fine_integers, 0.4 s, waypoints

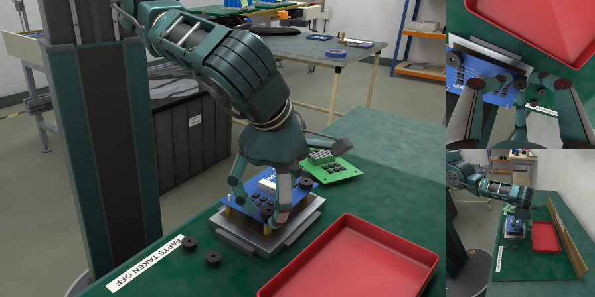R 490 70 87, 0 -1 -100, 17 -99 1, 36, tips 0 -26 152, 22 13 152, -23 13 152. Base. Camera 842 -242 428, -75 49 -46, 55 84 0
49011,7011,8656,31247,2634,-9,3559,0,-2611,15221,2242,1294,15219,-2276,1314,15231,0,0,0

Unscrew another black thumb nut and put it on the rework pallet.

48948,6979,8600,29426,-11000,7,3531,0,-2657,15172,2221,1294,15187,-2290,1333,15184,-38,0,6
